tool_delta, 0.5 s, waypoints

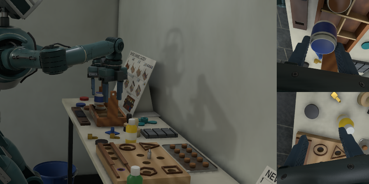R -82 386 1686, 1 100 1, 72 -1 69, 58. L -159 439 2016, 6 94 -32, 97 2 25, 48. Base. Camera 574, 1 21 98, 100 -5 0

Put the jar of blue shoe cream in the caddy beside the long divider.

R500500501 L441514550499500501490 B500500500
